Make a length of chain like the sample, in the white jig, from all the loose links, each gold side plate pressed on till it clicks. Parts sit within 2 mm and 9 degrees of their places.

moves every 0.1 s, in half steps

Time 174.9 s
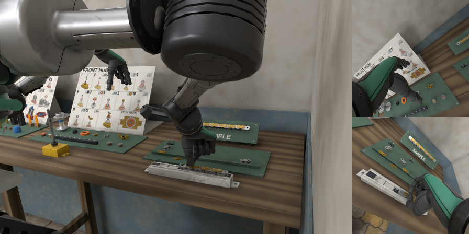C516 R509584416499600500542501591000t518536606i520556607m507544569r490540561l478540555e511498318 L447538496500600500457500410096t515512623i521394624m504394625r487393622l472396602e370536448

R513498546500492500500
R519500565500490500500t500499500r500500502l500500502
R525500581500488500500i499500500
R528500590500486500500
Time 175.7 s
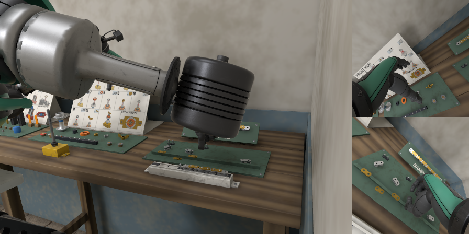C516 R518585447498600499525501597006t517532606i518562608m507543574r490540566l479539560e512522340 L447538496500600500457500410096t515512623i521394624m504394625r487393622l472396602e370536448

R525510583500488498500
R522516569500490498500
R515520548502492498500
R509518527
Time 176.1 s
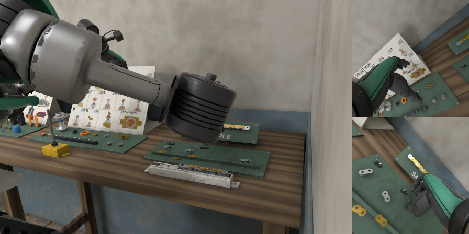C516 R522587462498600499517501598006t517532606i518562608m507543574r490540566l479539560e509528355 L447538496500600500457500410096t515512623i521394624m504394625r487393622l472396602e370536448

R505512511
hold
hold
hold
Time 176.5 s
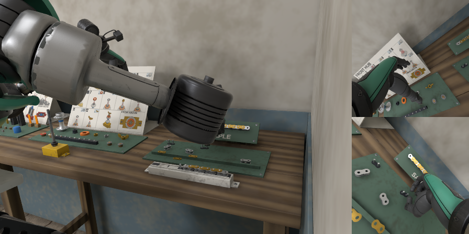C516 R523589463499600500517501599006t517532606i518562608m507543574r490540566l479539560e509529356 L447538496500600500457500410096t515512623i521394624m504394625r487393622l472396602e370536448

R492506501500498500500
R485514504e500500504
R485520504500498498500
R492520503
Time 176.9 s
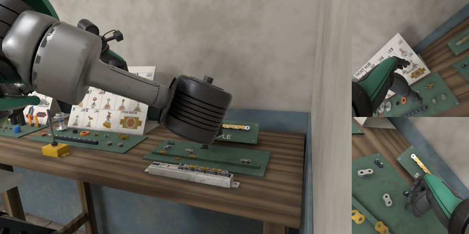C516 R521591464499600500516500599006t517532606i518562608m507543574r490540566l479539560e508529357 L447538496500600500457500410096t515512623i521394624m504394625r487393622l472396602e370536448

R494518499
R498514500
hold
R500502500
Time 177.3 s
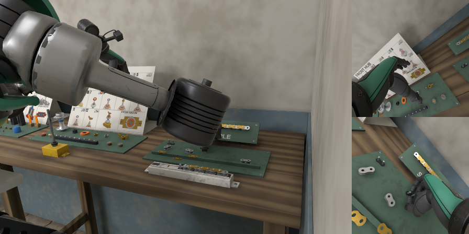C516 R520594464500600500516500599006t517532606i518562608m507543574r490540566l479539560e508530357 L447538496500600500457500410096t515512623i521394624m504394625r487393622l472396602e370536448

hold
hold
Rt500505500i500495500
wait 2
Rt500498500i500499500
